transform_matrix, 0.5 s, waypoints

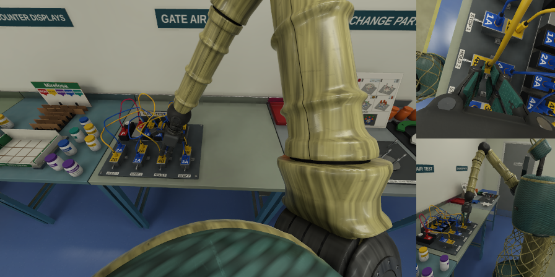R 627 -115 87, 20 32 -93, 84 -54 -1, 14. Base. Head -30 46. Camera 120 -41 670, 60 -35 -72, -50 -87 0
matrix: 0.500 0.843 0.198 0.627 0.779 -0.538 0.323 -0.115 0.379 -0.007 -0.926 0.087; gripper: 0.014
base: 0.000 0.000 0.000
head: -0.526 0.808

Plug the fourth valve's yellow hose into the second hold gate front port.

matrix: 0.500 0.843 0.198 0.626 0.780 -0.537 0.322 -0.115 0.378 -0.007 -0.926 0.072; gripper: 0.000
head: -0.523 0.807
